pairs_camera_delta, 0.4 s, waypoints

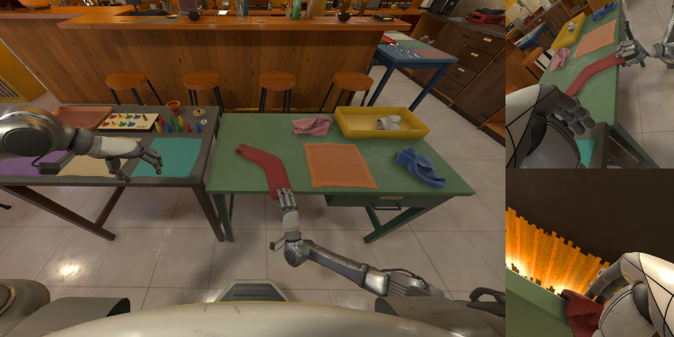R 116 118 724, -17 -69 70, -1 -71 -70, 51, tips 13 16 134, 24 83 136, 6 83 135, -11 85 132. L -341 18 521, -1 64 77, -86 38 -33, 71, tips 12 -8 134, 25 -94 136, 6 -95 135, -12 -95 131. Base. Head 0 50. Camera 1414, 0 -64 -77

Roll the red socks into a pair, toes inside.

R: position x=-1 y=+0 z=-4 rotation rx=+0.6 ry=+0.5 rz=+0.4 grip=-13 thumb thumb_x=+1 thumb_y=+7 thumb_z=+0 index index_x=+1 index_y=-7 index_z=+0 middle middle_x=+0 middle_y=-7 middle_z=+0 ring ring_x=+0 ring_y=-9 ring_z=+0 | L: position x=+0 y=+0 z=+0 grip=+1 thumb thumb_x=+0 thumb_y=+0 thumb_z=+0 index index_x=+0 index_y=+0 index_z=+0 middle middle_x=+0 middle_y=+0 middle_z=+0 ring ring_x=+0 ring_y=+0 ring_z=+0 | base forward=+0 left=+0 turn_left=+0.0
